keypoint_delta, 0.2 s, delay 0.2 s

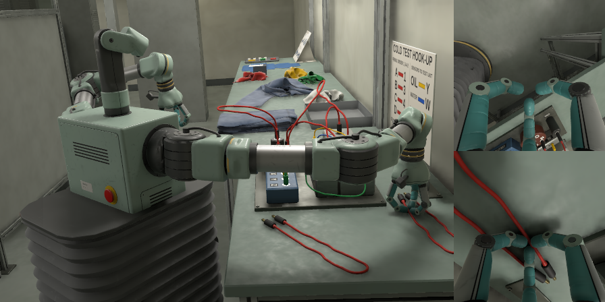R 440 561 1156, 0 100 0, -42 0 91, 9, tips 0 -12 133, 10 6 133, -11 6 133. L -210 409 1685, 14 97 22, 2 -22 97, 22, tips 0 19 133, 17 -9 133, -16 -10 133. Base. Camera 561, -2 29 96, 100 8 0

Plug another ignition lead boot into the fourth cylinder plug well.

R498491495496501508503501492t500510493i487493490m513493490 L500500500501500505501502496i500500500m499500500 B500500500
